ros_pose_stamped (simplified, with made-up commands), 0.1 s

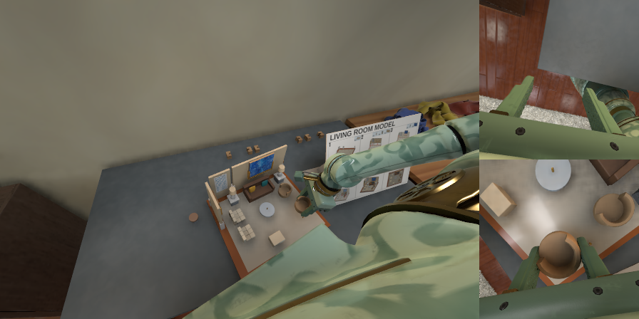R 234 -368 95, 12 21 -97, 87 -50 0, 51. L 336 330 320, 0 0 -100, -21 -98 0, 70. Base. Head -30 49. Camera 109 -39 651, 57 -33 -75, -50 -86 0
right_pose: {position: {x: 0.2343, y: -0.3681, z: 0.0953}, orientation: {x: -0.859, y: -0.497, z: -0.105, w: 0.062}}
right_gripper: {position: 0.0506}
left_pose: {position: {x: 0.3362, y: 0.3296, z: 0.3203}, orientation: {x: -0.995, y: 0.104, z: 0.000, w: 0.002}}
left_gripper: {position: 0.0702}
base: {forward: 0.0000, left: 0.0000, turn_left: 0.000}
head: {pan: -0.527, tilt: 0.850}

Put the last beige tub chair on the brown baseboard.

right_pose: {position: {x: 0.2165, y: -0.3772, z: 0.0690}, orientation: {x: -0.866, y: -0.486, z: -0.101, w: 0.058}}
right_gripper: {position: 0.0408}
left_pose: {position: {x: 0.3364, y: 0.3297, z: 0.3202}, orientation: {x: -0.995, y: 0.104, z: 0.000, w: 0.003}}
base: {forward: -0.0001, left: -0.0001, turn_left: 0.000}
